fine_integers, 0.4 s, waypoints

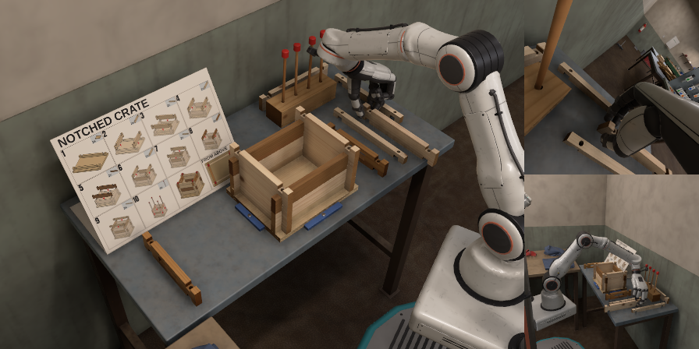R 531 -373 838, -15 5 -99, -34 -94 0, 25, tips 21 43 176, 33 90 178, 9 90 178, -14 57 92, -31 56 84. Base. Camera 133 920 1925, 35 -60 -72, -87 -50 0
53116,-37328,83816,-30590,5433,2500,2548,2150,4324,17635,3343,8998,17785,908,9007,17823,-1433,5735,9158,-3054,5583,8415,0,0,0

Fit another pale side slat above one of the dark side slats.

49795,-36118,87680,-30681,5455,1736,2603,2170,4325,17637,3345,8965,17782,911,8975,17817,-1384,5740,9355,-2966,5501,8439,9,2,1
